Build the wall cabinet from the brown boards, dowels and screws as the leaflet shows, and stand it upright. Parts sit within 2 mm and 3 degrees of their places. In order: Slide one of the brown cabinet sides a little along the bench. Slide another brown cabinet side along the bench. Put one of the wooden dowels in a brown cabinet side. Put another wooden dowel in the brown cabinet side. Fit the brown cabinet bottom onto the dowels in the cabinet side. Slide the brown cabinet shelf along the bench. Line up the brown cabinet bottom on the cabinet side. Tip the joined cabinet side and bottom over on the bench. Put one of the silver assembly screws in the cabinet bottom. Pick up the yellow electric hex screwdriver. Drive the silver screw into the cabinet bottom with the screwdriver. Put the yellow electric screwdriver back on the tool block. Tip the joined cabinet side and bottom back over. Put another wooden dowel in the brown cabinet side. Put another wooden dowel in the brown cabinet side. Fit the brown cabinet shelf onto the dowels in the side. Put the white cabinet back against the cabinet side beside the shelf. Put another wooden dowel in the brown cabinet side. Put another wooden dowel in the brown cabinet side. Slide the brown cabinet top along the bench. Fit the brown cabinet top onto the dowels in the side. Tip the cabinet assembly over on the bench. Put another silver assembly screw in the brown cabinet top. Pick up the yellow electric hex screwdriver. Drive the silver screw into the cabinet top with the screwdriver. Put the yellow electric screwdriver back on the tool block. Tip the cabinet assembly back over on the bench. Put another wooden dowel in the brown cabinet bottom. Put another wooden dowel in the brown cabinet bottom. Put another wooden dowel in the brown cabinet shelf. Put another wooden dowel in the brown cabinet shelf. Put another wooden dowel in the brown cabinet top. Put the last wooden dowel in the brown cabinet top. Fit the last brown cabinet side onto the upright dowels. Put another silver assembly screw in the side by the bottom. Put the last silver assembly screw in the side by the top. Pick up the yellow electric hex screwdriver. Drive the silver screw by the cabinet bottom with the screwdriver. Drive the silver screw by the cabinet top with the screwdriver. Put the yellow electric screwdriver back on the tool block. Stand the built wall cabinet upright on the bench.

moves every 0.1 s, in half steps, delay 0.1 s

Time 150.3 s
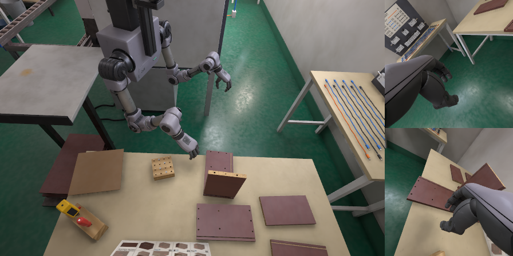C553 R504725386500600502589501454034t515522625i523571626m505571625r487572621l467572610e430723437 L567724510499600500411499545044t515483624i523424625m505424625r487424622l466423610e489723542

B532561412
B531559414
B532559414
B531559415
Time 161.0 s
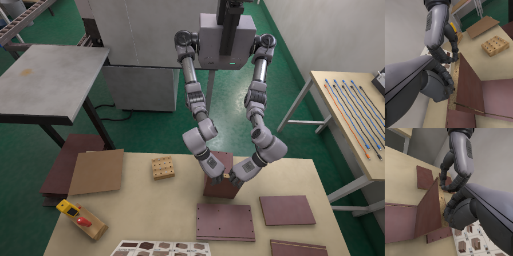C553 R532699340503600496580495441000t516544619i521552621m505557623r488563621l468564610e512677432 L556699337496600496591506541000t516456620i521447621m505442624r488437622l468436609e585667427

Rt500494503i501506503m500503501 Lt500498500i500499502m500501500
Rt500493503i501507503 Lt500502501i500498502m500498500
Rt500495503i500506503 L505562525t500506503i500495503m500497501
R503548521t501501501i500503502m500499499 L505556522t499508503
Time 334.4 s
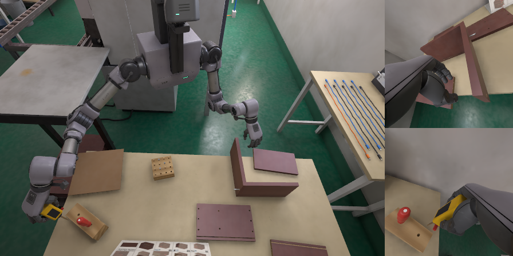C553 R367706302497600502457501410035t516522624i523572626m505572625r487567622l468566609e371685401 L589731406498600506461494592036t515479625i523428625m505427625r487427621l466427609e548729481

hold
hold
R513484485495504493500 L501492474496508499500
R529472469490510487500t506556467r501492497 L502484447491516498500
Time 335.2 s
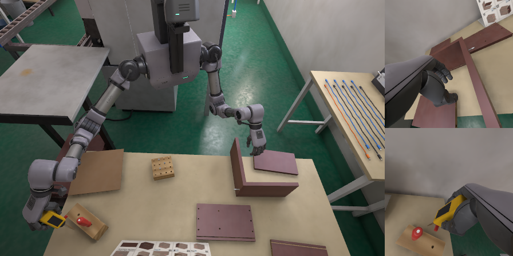C553 R378701292514599493443502418035t512522624i523571626m505573625r487569622l468566609e385688390 L590726386497600499475500597036t515479625i523428625m505427625r487427621l466427609e550724465

R556510471506522474500 L501474402497516500500
R559518476512522476500 L504472404500516497500
R564524483516520477500t512556468i497466486 L504476404500516494500
R568526487516520477500 L504482402498518493500
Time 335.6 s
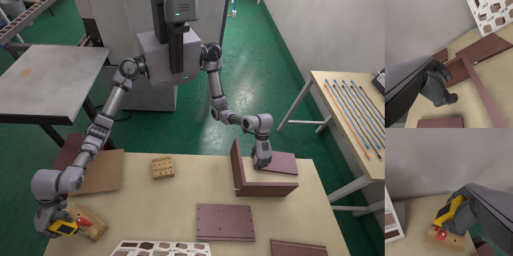C553 R392705287532595497433521429035t512522624i523571626m505573626r487570622l468566609e400687381 L590721365498600499488501599036t515479625i523428625m505427625r487427621l466427609e551714446

R572530492521518478500 L497496404500516494500
R574532499522516480500 L488510409501514496500
R581532503524516478500 L483520423501510498500
R581532506524516481500 L484520447500506500500
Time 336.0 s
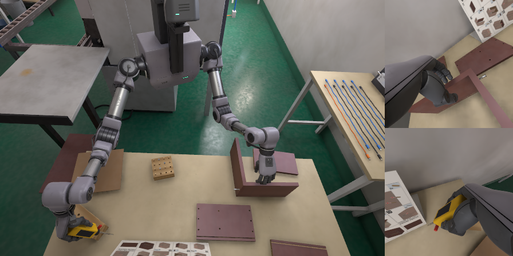C553 R409711286547588506429542443035t513522624i523571626m505573625r487569621l468566609e412684376 L588722346500600500498500600036t515479625i523428625m505427625r487427621l466427609e550702433

R588532514527514481500 L489516475
R591530516528514482500
R594528519528514482500
R594526522527512481500t512556467m500479492r500491497
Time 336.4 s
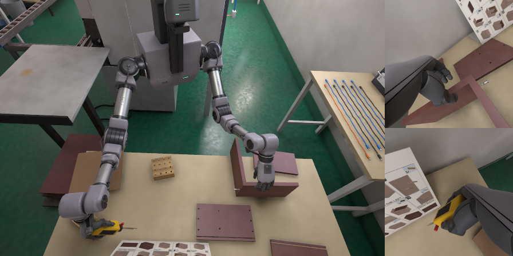C553 R429718290561578517431562462035t513522624i523571626m505573625r487569621l468566609e424681372 L587724342500600500500500600036t515479625i523428625m505427625r487427621l466427609e550701431

R590524526525512482500
R591524529524512484500
R592526530525512482500
R589526530525512482500
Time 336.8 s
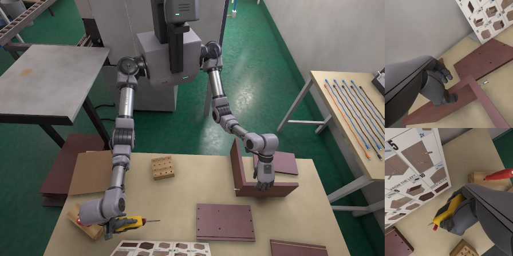C553 R449723296572565524438576481035t517522624i523572626m505572625r487568621l468566609e433680372 L587724343500600500499500600036t515479625i523428625m505427625r487427621l466427609e550701432

R589524530524514481500
R590526533521514481500
R588530538522516480500
R584532539522516480500
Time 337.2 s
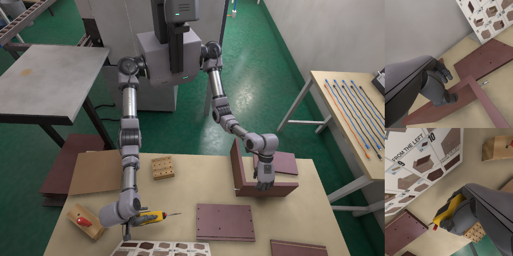C553 R469729303583549526449586501035t517522624i523572626m505572625r487568621l468566609e439684374 L587724343500600500499500600036t515479625i523428625m505427625r487427621l466427609e550701432

R583534541522516480500
R581534544524518478500t507556468i497464485r500493499
R575536547524518478500
R568536549525518479500
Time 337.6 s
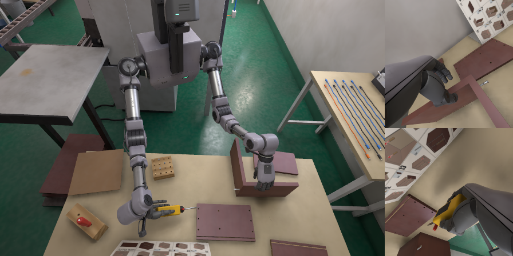C553 R487736313593532521464591522035t516522624i523572626m505573625r487568622l468566609e442693380 L587724342500600500499500600036t515479625i523428625m505427625r487427621l466427609e550701432

R563536553524518481500r500492498
R557536553524518481500
R552536559524518481500
R548532561525516482500
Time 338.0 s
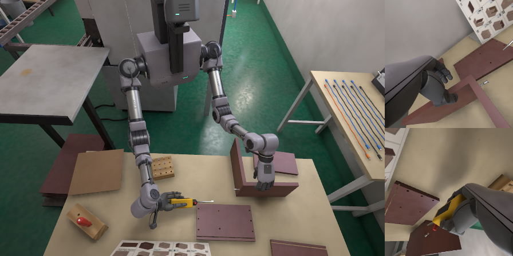C553 R501743324598515512481589542035t516522624i523572626m505573625r487568622l468566609e442704389 L587724343500600500499500600036t515479625i523428625m505427625r487427621l466427609e550701432

R543532564527516483500
R538530563527516483500
R539526559526514485500
R541520548520510488500
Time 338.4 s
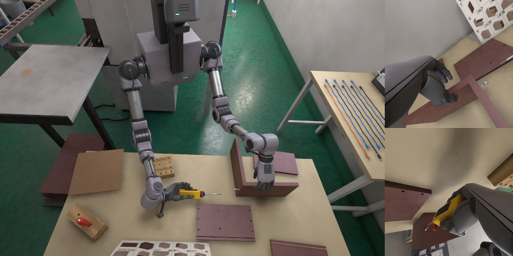C553 R510749337600502502497580560035t516522624i523572626m505572625r487568622l468566609e441714400 L587724343500600500499500600036t515479625i523428625m505427625r487427621l466427609e550701432

R539510528511506493500t506556468r500491497
R532502509
R517498499500500500500 L500500497
hold
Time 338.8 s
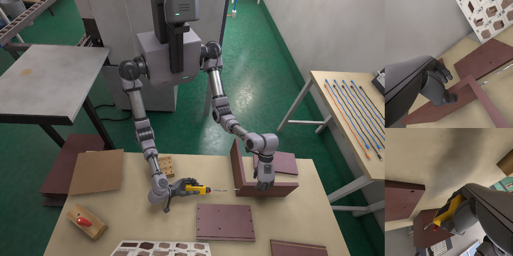C553 R517751341600499499502577564035t514522624i523572626m505573625r487568622l468566609e444716403 L587724342500600500499500600036t515479625i523428625m505427625r487427621l466427609e550701432

hold
R500500500
hold
hold
hold
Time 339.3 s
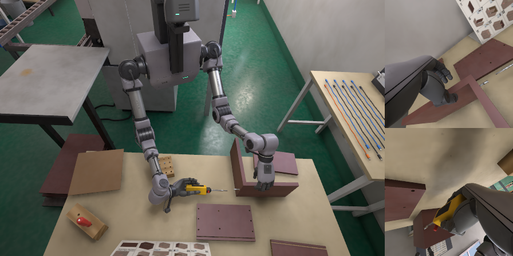C553 R516751341600499499501577564035t514522624i523572626m505573625r487568622l468566609e444716403 L587724342500600500499500600036t515479625i523428625m505427625r487427621l466427609e550701432

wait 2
L503498500
hold
L501500498
hold
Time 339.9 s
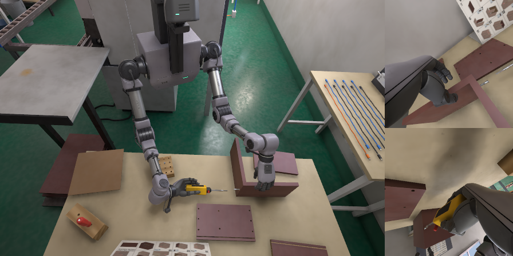C553 R517751341600499499501577564035t514522624i523572626m505573625r487568622l468566609e444716403 L587724342500600500499500600036t515479625i523428625m505427625r487427621l466427609e550701431

hold
L500516500
L500534500
L500550500
L500556500
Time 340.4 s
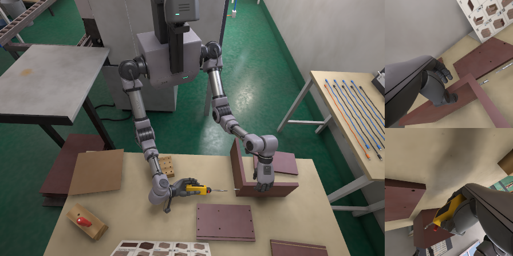C553 R516751341600499499501577564035t514522624i523572626m505573625r487568622l468566609e444716403 L587728342500600500499500600036t515479625i523428625m505427625r487427621l466427609e549702433

L500562500
L500558500
L500548500
Rt509556468r500491497 L500536500
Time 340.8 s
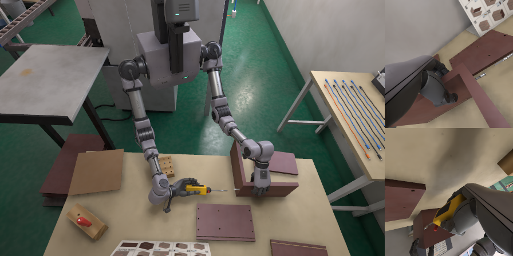C553 R516751341600499499501577564035t514522624i523572626m505573625r487568622l468566609e444716403 L587741342500600500499500600036t515479625i523428625m505427625r487427621l466427609e549705435

L500520500
hold
hold
Lt500497500i500501500m500501500r500501500l500501500
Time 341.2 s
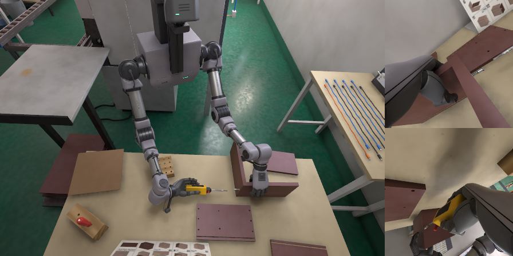C553 R516751341600499499501577564035t515522624i523572626m505573625r487568621l468566609e444716403 L587745343500600500499500600036t515479625i523428625m505427625r487427621l466427609e549705435

Lt500494500i500505500m500505500r500505500l501504500
Lt500494500
Lt500495500i500505500m500505500r500505500l501505500
Lt500495500i500505500m500505500r500505500l501505500
Lt500495500i500505500m500505500r500505500l501505500
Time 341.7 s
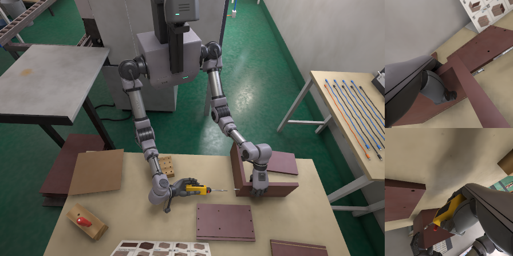C553 R516751341600499499501577564035t515522624i523572626m505573625r487568621l468566609e444716403 L587745343500600500499500600024t515472625i522433625m505433625r487433621l467432610e549705435

Lt500495500i500505500m500505500r500505500l501505500
Lt500495500i500505500m500505500r500505500l501506500
Lt500499500i500501500m500501500r500505500l501506500
Lt502477491i499511496m500505497r500503499
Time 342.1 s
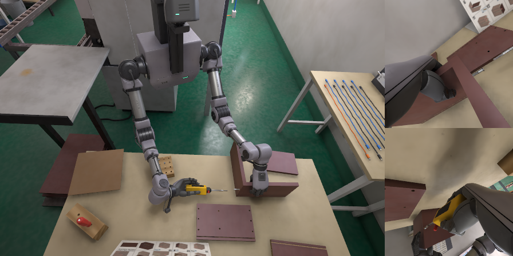C553 R516751341600499499501577564035t515522624i523572626m505573625r487568621l468566609e444716403 L587744342500600500499500600015t515468625i522438626m505438626r488438622l469439610e549705435

Lt506456475i498522490m500511494r500506498l500504499
Lt510446460i498530484m500516492r501509496l500505499
Ll500506499
Lt510447461i497531484m500517492l500506499
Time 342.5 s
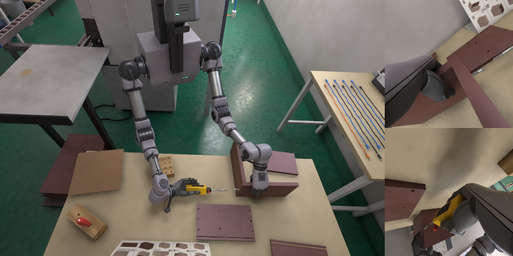C553 R516751341600499499501577564035t515522624i523572626m505573625r487568621l468566609e444716403 L587745343500600500500500600011t515465624i522439625m505439625r488439622l469439610e549705435

Ll500506498
Ll500506498
Ll500505499
Ll500504499
L500500500499498502500l500504499
L499504502492498501500l500505499
L499510504487498500500l499504499
L498514506484498500500l499504499
